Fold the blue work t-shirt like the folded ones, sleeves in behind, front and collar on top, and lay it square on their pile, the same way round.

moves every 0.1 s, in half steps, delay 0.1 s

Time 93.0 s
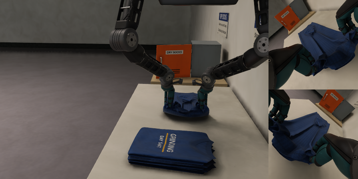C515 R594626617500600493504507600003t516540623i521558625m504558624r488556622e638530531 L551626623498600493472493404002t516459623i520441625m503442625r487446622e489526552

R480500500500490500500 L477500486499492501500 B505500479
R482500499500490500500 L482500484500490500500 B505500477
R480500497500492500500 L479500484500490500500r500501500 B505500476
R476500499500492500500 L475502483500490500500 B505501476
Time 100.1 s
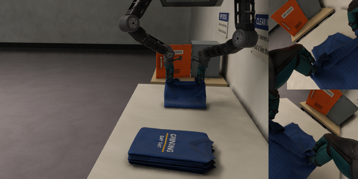C515 R614614717498599486511514598003t516540623i521558625m504558624r488556622e646531618 L565614725497599486479486403003t516459623i520441625m503442625r487446622e493514667

B526510500
B516506500
B507502500
hold
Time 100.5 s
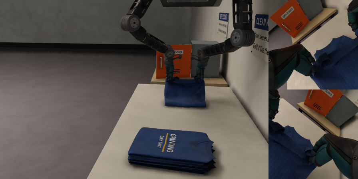C515 R615614727498599486511514598003t516540623i521558625m504558624r488556622e648531630 L566614735497599486479486403003t516459623i520441625m503442625r487446622e494514679

hold
hold
hold
hold
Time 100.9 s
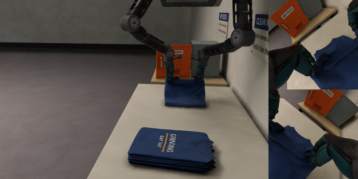C515 R616614727498599486511514598003t516540623i521558625m504558624r488556622e648531631 L566614735497599486479486403003t516459623i520441625m503442625r487446622e495514680

hold
R501506510 L501506510
R504512518497502500500 L506512520497500500500
R506518528494502500500 L506518528496498501500
R506520528494502500500 L506520528493498501500
